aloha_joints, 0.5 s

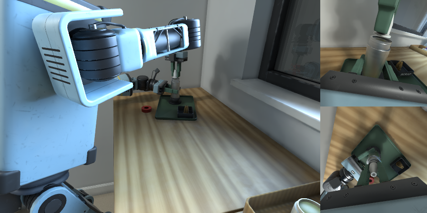R joints 112 11 -97 54 -83 88 -136, 613 -97 168, 1 -1 -100, -1 -100 1, 22. L joints 60 0 -38 53 106 -43 96, 615 -107 79, 30 -95 -11, -95 -30 0, 47. Torso joints 477. Base. Camera -222 -613 421, 73 54 -41, 59 -80 -1
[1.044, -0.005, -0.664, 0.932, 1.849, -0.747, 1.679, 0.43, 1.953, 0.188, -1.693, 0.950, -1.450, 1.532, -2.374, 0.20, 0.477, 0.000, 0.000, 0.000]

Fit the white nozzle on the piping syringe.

[1.047, -0.005, -0.667, 0.929, 1.846, -0.747, 1.685, 0.34, 1.931, 0.186, -1.686, 0.950, -1.471, 1.526, -2.753, 0.12, 0.476, 0.000, 0.000, 0.000]
